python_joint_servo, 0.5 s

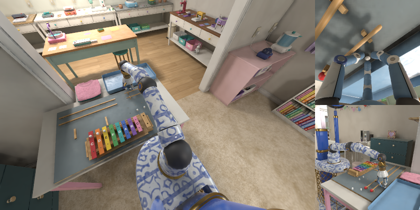R joints 7 73 28 36 -29 67 -9, 747 16 32, 15 1 -99, 93 34 14, 19, tips 0 -17 146, 16 9 147, -16 9 146. Torso joints 464. Base. Camera 6 117 720, 53 -27 -80, -46 -89 0
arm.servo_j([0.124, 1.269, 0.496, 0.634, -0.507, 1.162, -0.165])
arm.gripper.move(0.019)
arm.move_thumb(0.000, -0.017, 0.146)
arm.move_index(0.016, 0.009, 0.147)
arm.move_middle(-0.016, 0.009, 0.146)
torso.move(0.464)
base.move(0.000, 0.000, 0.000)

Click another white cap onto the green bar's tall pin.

arm.servo_j([0.123, 1.273, 0.495, 0.630, -0.507, 1.162, -0.166])
arm.gripper.move(0.000)
arm.move_thumb(0.000, -0.010, 0.146)
arm.move_index(0.007, 0.004, 0.145)
arm.move_middle(-0.009, 0.005, 0.145)
